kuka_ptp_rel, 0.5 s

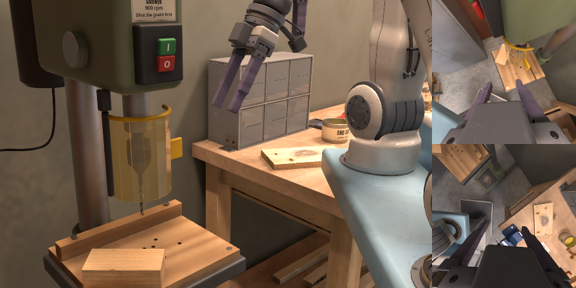R joints 65 -6 102 0 84 -65, 405 -455 370, 0 0 -100, 0 -100 0, 80. L joints -66 23 86 -29 78 102, 558 -160 291, 39 27 -88, 48 -88 -6, 53. Torso joints 796. Camera 535 583 463, 5 -95 -32, -100 -6 1

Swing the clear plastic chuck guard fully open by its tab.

L: PTP_REL {A1 1.20, A2 17.75, A3 -22.85, A4 -3.07, A5 9.12, A6 6.49}
L: GRIP(44.0)
